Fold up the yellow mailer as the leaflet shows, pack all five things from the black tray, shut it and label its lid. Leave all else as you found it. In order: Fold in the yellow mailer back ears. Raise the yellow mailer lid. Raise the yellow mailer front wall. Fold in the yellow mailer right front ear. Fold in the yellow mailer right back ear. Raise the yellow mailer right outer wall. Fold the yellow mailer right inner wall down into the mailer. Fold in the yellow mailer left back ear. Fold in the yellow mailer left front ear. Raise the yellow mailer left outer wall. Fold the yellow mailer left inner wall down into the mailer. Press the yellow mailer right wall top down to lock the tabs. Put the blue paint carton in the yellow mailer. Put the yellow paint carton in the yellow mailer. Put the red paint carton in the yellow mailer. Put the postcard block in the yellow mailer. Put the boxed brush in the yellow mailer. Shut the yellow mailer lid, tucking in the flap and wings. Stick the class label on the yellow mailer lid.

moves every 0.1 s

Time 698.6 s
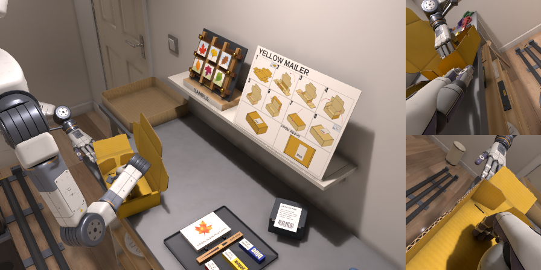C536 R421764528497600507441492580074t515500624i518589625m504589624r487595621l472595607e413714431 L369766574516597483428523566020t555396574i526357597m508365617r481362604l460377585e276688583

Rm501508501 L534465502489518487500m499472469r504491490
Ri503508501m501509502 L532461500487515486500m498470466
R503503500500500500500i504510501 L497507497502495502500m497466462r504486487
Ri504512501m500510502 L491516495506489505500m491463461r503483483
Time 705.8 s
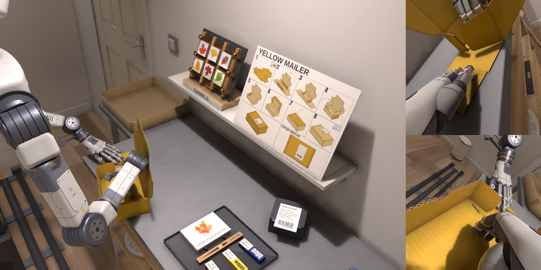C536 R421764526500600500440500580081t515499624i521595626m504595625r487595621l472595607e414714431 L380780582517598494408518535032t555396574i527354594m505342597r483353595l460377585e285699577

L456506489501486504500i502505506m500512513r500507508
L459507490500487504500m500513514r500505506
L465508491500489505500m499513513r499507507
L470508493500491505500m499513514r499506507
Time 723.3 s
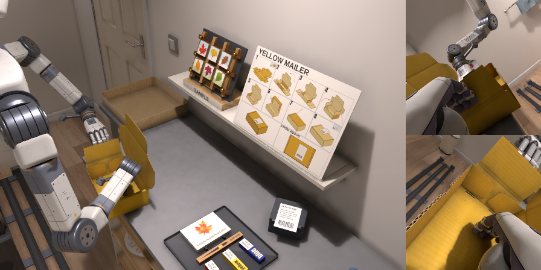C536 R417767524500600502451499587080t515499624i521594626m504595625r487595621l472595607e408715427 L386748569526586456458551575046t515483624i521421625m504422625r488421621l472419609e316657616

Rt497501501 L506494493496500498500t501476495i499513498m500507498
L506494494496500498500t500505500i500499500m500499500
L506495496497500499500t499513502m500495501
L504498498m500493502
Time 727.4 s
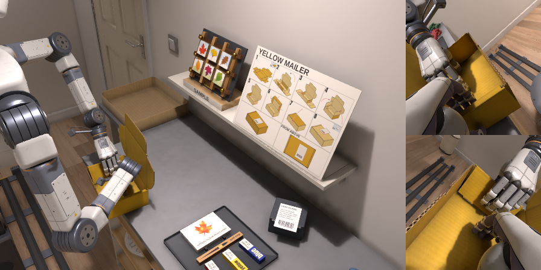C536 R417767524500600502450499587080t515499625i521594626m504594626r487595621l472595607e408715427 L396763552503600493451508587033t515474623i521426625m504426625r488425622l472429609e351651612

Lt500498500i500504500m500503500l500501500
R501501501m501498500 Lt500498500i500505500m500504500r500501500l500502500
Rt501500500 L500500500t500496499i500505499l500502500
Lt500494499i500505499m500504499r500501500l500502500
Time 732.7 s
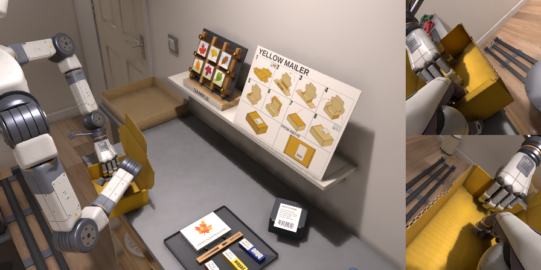C536 R418767524500600502450499586081t516499624i521594625m504595625r487595621l472595607e408715427 L395767554500600500450500587006t515463623i521442624m504441625r488440621l472442610e355651610

Li500502500
Rt499501500
R501510496t499497500i500503500m501503501r500503500l500504498
R501505496t498497500m501504502 L501501500
R500499496t498496500 L501499500
R499494497t499498500m501503501 L501498500
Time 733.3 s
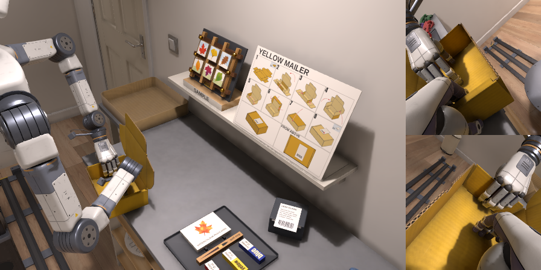C536 R418767523500600501450500587087t515496624i521597625m504598626r487598621l473596607e409715426 L395767554500600500450500587006t515463623i521442625m504441625r488440621l472442610e355651610

R499482499 L501498500
R500465500t501501500m500499499 Li500504499m500502499
R500452500
R500448500e509498504 Ll501502499
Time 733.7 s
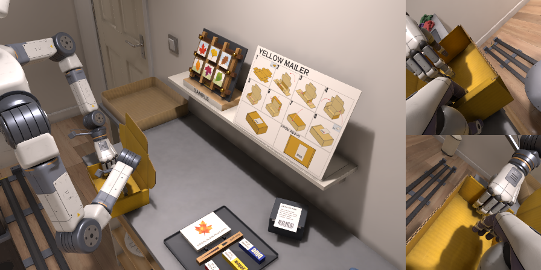C536 R418755522500600500450500586086t515496624i521597625m505598626r487598621l473596607e411714425 L395766554500600500450500587006t515462623i521442625m504441625r488440621l472442610e355650610

R507458491 L507500505
R518475473 L518500513500499500500
R528488457 L527500520500498500500t501492498l500499500
R531493451 L530500521500498500500
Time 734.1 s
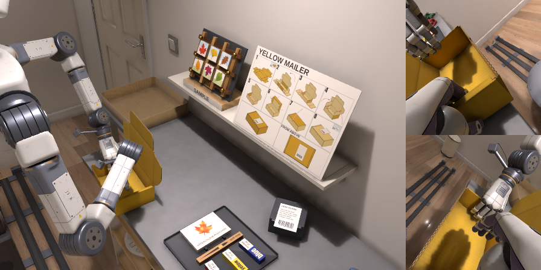C536 R423743514500600500449501586086t515496624i521597625m505598626r487598621l473596607e416710418 L401766558500600500449500586005t516462623i521442625m504441625r488440621l473442609e357649609

R532494450e507478457 L530500521500498500500
R531494452e505477460 L529500522
R531494452e505475460 L529501523500498500500
R530493453e505473462 L529501522e508506494
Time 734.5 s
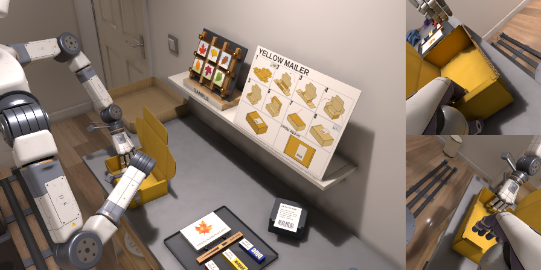C536 R436740494500600500449500586086t515496624i521597625m505598626r487598621l473596607e418701402 L412766567500600500448500585005t516462623i521441625m504441625r488440621l472441609e362649607

R531493451e503472464 L530500522500498499500e505510495
R531493451e501472468 L530500522e503513495
R525495461 L523500518501498500500e502512496
R513497480 L512500510e500507498
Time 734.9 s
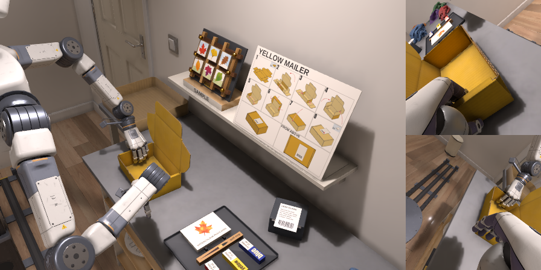C536 R447737476500600500450500586086t515496624i521597625m505598626r487598621l473596607e419690389 L424766575500600500446500584005t516462623i521441625m504441625r488440621l472441609e364654604

L503500503e499502500
hold
hold
hold
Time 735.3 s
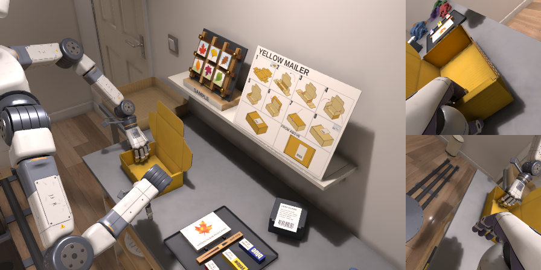C536 R448737475500600499449501586086t515496624i521597625m505598626r487598621l473596607e419690388 L424766576500600500445500584005t516462623i521441625m504441625r488440621l472441609e364654604

hold
R500501499
R500501499 L499500499
hold
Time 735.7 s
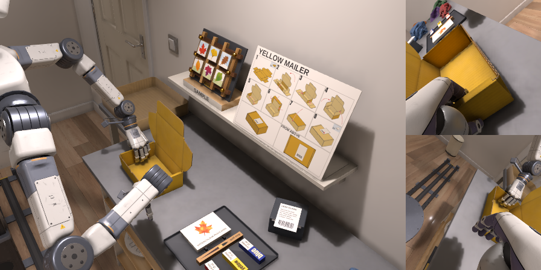C536 R448737474500600499449501586086t515496624i521597625m505598626r487598621l473596607e419689388 L424766575500600500445500584005t516462623i521441625m504441625r488440621l472441609e364654604

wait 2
Lt500496499i500503499m500502500
Lt500499500i500501500m500501500
Lt500502500i500498500m500498500r500498500l500498500
Lt500504500i500496500m500495500r500495500l500495500
Lt500512500i500489500m500489500r500490500l499487500
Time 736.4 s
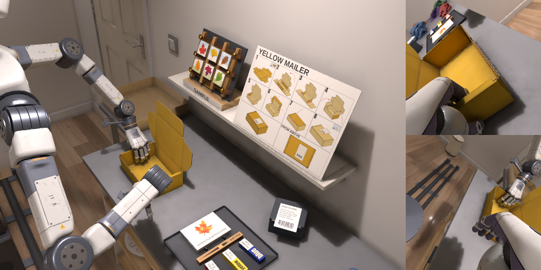C536 R448737474500600499449501586086t515496624i521597625m505598626r487598621l473596607e419689388 L424766575500600500445500584010t515464624i521439625m504439625r488438621l473439609e364654605

Lt500522501i500481500m500482500r500485501l499485501
Lt500518501m500486500l500487500
Lt500511500m500491500r500490500l501489499
Li500498500r500495500
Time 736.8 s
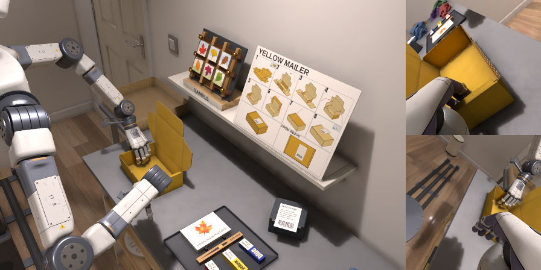C536 R448737474500600499449501586086t515496624i521597625m505598626r487598621l473596607e419689388 L424766575500600500445500584048t515484625i521421626m504422626r488423622l472422610e364654605

hold
Lt500501500l500499500
hold
L500492500
L500477500e494483508
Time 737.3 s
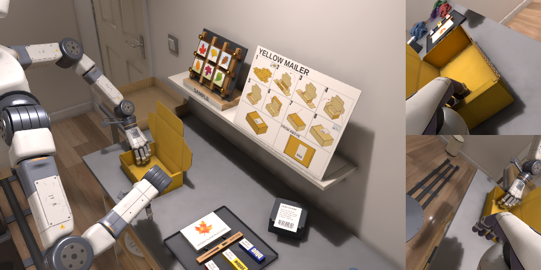C536 R448737474500600499449501586086t515496624i521597625m505598626r487598621l473596607e419689388 L424765575500600500445500584050t515486624i521421626m504421626r488420622l473418609e364654605

L500464501e487476513
L500460501e485474513
L497465504e483479512
L492473509e482485511
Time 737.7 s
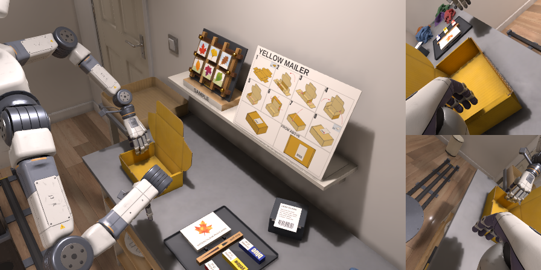C536 R448737474500600499449501586086t515496624i521597625m505598626r487598621l473596607e419689388 L424751576500600501445500584050t515486624i521421626m504421626r488420622l473418609e358644610

L489486513499499500500
L489499512
L493508509
L497512504
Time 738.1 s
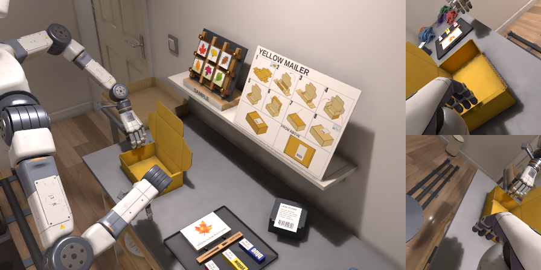C536 R448737474500600499449501586086t515496624i521597625m505598626r487598621l473596607e419689388 L420749580500600500444500583050t515486624i521421626m504421626r488420622l473418609e352643613

L500512501
L499514500
L498515501
L498514502i499499500
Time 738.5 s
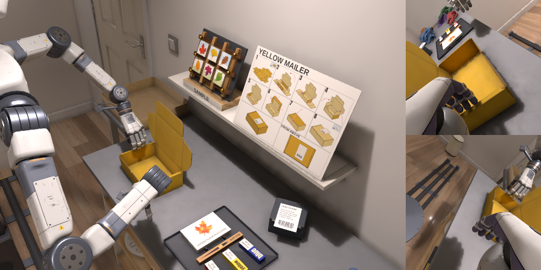C536 R448737474500600500449500586086t515496624i521597625m505598626r487598621l473596607e419689388 L421750580502600499444502583048t515486624i521421626m504423622r488420622l473418609e352646612

hold
hold
Lm499496504
Li501501500m499496505
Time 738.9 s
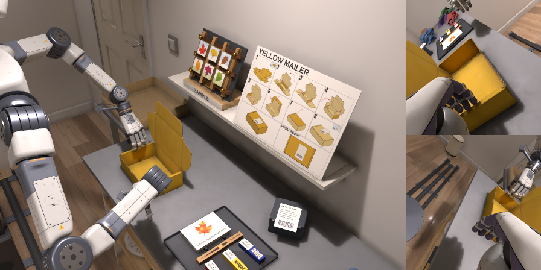C536 R448737474500600500449500586086t515496624i521597625m505598626r487598621l473596607e419689388 L421751580502600498445503583049t515486624i520420626m504423622r488420622l473418609e352647612

Lm499495505
R502500504t500506500i500494500m499495500r500493500l500494502
R505501518500499500500t500512500i500488500m499489500r500487500l500488503 Lm499493506
R509503535t500512500i500489500m500489500r500487500l500487502 Lm499492506
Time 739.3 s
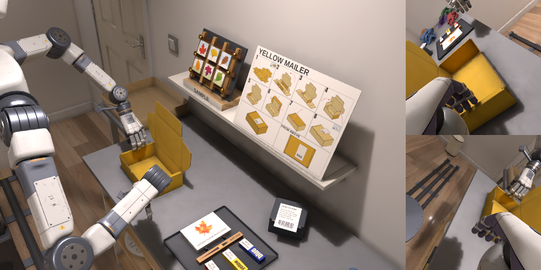C536 R448737476500600500449500586075t515502624i521591626m504593626r487591621l473588610e420691390 L420751580502600499445503583048t515486624i521421626m504424623r488420622l473418609e352647612

R512503545500498500500t500512500i500489500m500488500r500488500l499492500 Lm499491506
R513502546500498500500t500501500i500499500m500496500r500496500l499501498 Lm500501499
R511502543500498500500t500508500i500495500m500498500r500496500l499502499 Lm501504497
R509502542500498500500t500503500i500495500m500495500r500497500l500499500 Lm501505497
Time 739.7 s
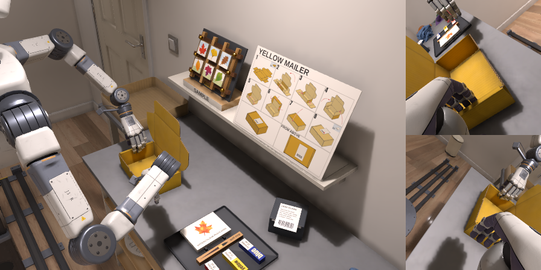C536 R453738494500600499447501585058t515511625i521583626m504584626r487581621l472583609e429698405 L420754581500600500444500583051t515486624i521421626m503418627r488420622l473418609e353648612

R510503542500498500500t500504500i500495500
R511505542500498500500t500502500i500497500m500495500l500498500 Lm500501499
R511508538t500513498i500494499m500497499
R511511533t500502500i500499500m500499500
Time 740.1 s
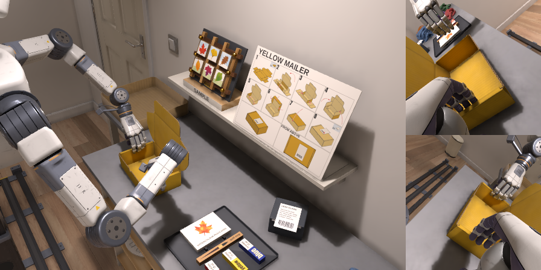C536 R457740510500600499445501583044t515518624i521577625m504578625r487578621l472580609e435702422 L420754581500600500444500583050t515486624i521421626m504421625r488420622l473418609e353647612

R510515525501499499500
R509517519
R506518512
R504517508
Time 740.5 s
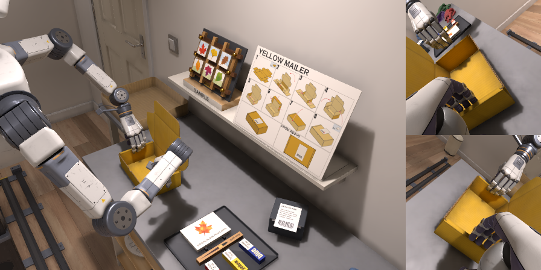C536 R461746518500600500444500583045t515517624i521577626m504578626r487578621l472580609e436703431 L420753581500600500444500583050t515486624i521421626m504421625r488420622l473418609e353647612

R501516503t500499500
R500513501
R500512499m500501500
R500515498
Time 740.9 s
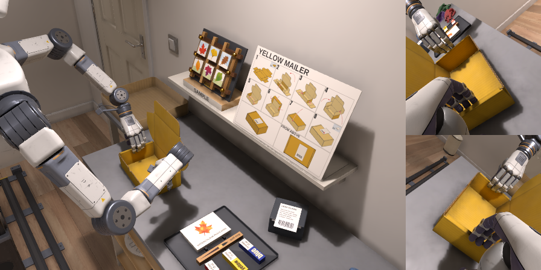C536 R461750519500600501444499583044t515516624i521575625m504575624r487578621l472580609e435704432 L420753580500600500444500583050t515486624i521421626m504421625r488420622l473418609e353647612

R500516498i500503500m500503501
R499512500i501504500
Ri501505500m499507503r500501501
Ri501506501
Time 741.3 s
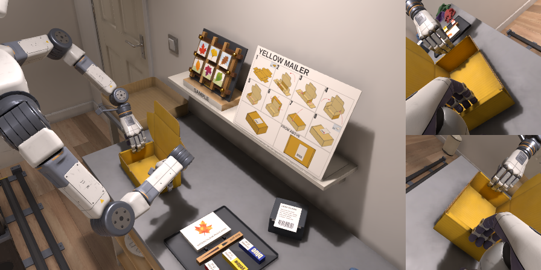C536 R462751519500600503444498583042t515516624i521574625m504573623r487576621l472580609e435704432 L420753580500600500444500583050t515486624i521421626m504421625r488420622l473418609e353648612

Rm499508504r500502501
Ri500507501m499509504
Rm499510504
R498507501i500507500m499510503r500502501
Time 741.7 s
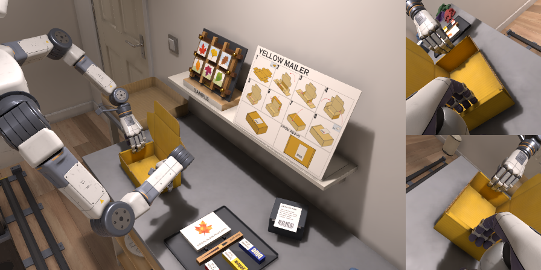C536 R462751519500600503444498583044t515516624i521576626m504575625r488577622l472580609e435704432 L420753580500600500444500583050t515486624i521421626m504421625r488420622l473418609e353648612

R498500501m499511503
R499489503497501500500i500501500m500502500
R497483502i500497500m500496499r500499499
R494490502499502500500i500496500m500494498
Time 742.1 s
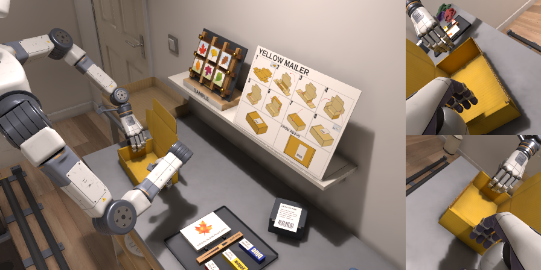C536 R461748520500600499445501583049t515516624i521579626m504580626r488578622l472580609e436704432 L420753581500600500444500583050t515486624i521421626m504421625r488420622l473418609e353647612

R492499504500502500500
R494506505e492505503 L500501500
R497510503
R500512501
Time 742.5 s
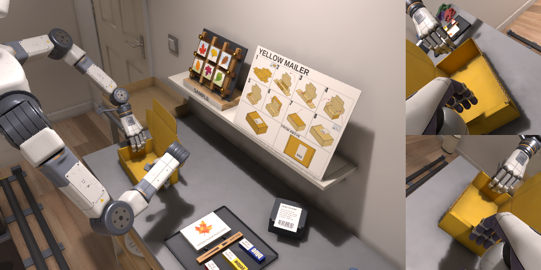C536 R459751521500600499446501584046t515516624i521578626m504578625r488578621l472580609e434705433 L420754581500600500444500583050t515486624i521421626m504421625r488420622l473418609e353647612

R500513499
R499510499
R499508499
Rm501501501
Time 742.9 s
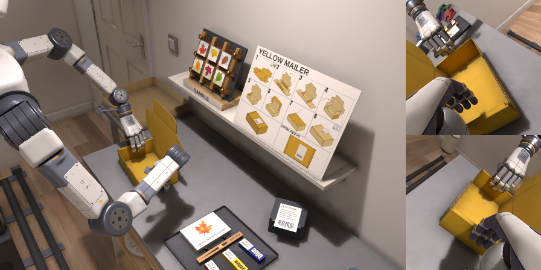C536 R459753521500600501446499584046t515516624i521578626m503576625r488578621l472580609e433705433 L420753580500600500444500583050t515486624i521421626m504421625r488420622l473418609e353647612

Rm501502501
hold
R499506499498500500500
Rm500504501
R499505498499500500500
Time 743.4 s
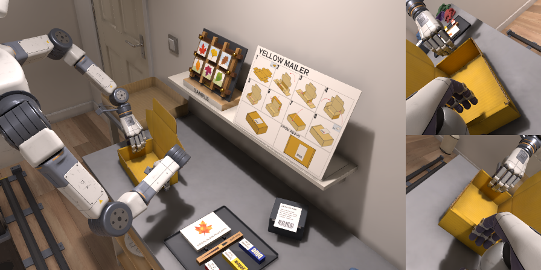C536 R459753521500600502447499585045t515516624i521578626m504576625r488578621l472580609e433705433 L420754580500600500444500583050t515486624i521421626m504421625r488420622l473418609e353648612

R501502494503500503500
R503497489507501506500m500504502
R506491486511502507500
R507488486511502507500m500499500
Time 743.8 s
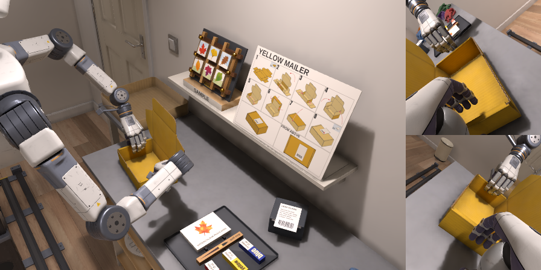C536 R460751518494599511448488585048t515516624i521578626m504580627r488578621l472580609e431706429 L420754581500600500444500583050t515486624i521421626m504421625r488420622l473418609e353648612

R504492490508501505500
Rm500498499
hold
hold
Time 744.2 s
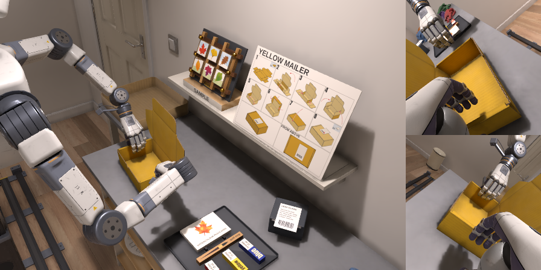C536 R461749516489598518450479584047t515516624i521578626m504578626r488578621l472580609e430706426 L420754581500600500444500583050t515486624i521421626m504421625r488420622l473418609e353647612

hold
hold
Rt515506501i501510500m500504501r500501500
Rt541528493i502532495m500518502r499512501l499504499
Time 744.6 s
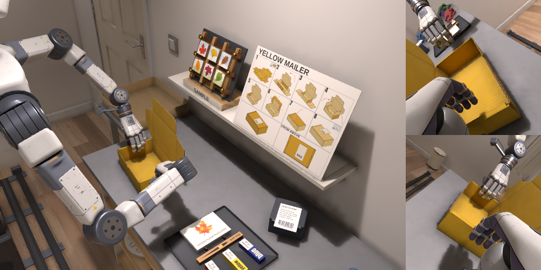C536 R461749516489598518450479584047t518517625i521580626m504579626r488578621l472580609e430706426 L420754581500600500444500583050t515486624i521421626m504421625r488420622l473418609e353648612

Rt552550477i504554481m500552494r498536497l495515496
Rt536565460i504548476m500559485r496555484l492525491
Rt504562455i503529482m500546480r496547480l490534481
Rt486541470r498524485l493526482
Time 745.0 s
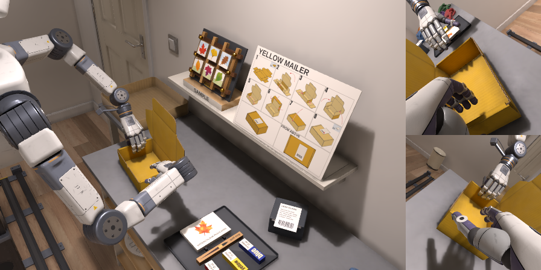C536 R461749516489598518450479584040t572584588i526636604m504640614r484632610l464606600e430706426 L420754581500600500444500583050t515486624i521421626m504421625r488420622l473418609e353648612

Rt489518486i501507493m500510491r499510491
Rt493506497i501505494m500507493r499507493l498506493
R500503500t495503499i501503496m500506495l499503496
R500517500t495501501i500499500m500504496
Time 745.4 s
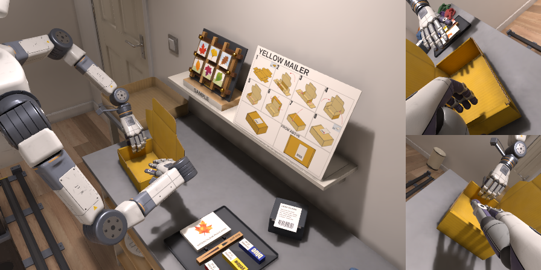C536 R461750516489598518450479584029t558603574i527642600m504652603r482644599l460622586e430706426 L420754581500600500444500583050t515486624i521421626m504421625r488420622l473418609e353648612

R500530500t497501500i500499500r500501499
R500533500i500503496
R500527499
R501520499
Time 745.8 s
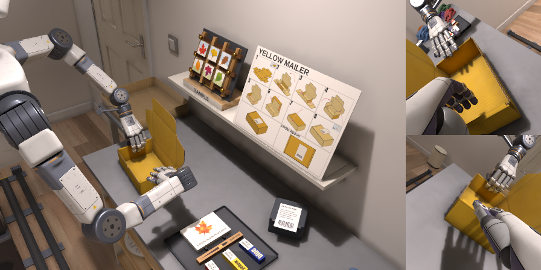C536 R461761516489598518450479584028t555604574i526640601m504653602r482645598l460623585e428707429 L420754581500600500444500583050t515486624i521421626m504421625r488420622l473418609e353648612

R500516499
R501516498i501501498
R501518498i501499500
R500516498i501496504
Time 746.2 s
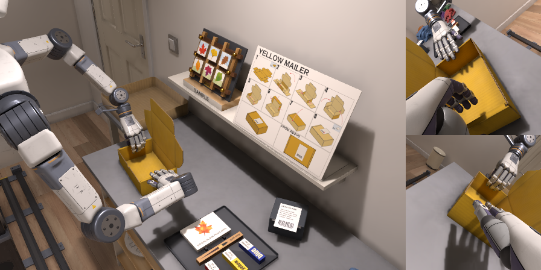C536 R461765516488597521450476583032t555604574i527647592m504654601r482646595l460623585e428708431 L419753580500600500444500583050t515486624i521421626m504421625r488420622l473418609e353648612

Ri500496504l500499501
Ri500495505m500498502l500499501
Ri501495505m501498503r500497504
Ri501494506r500496505l500499501
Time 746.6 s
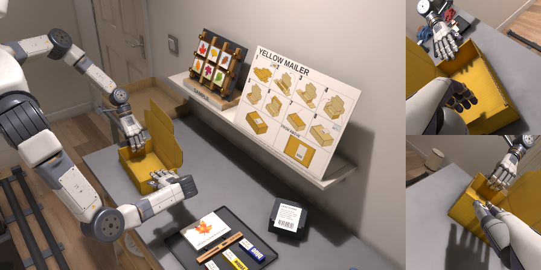C536 R461765516488597522450474583033t555604574i527648591m504655600r482647594l460622585e427708431 L419754580500600500444500583050t515486624i521421626m504421625r488420622l473418609e353648612

Ri501493506l500499502
Rm500497504
R499506498i501494505r500495506 L502500500
R499497498i501496503l500501500 L503500498
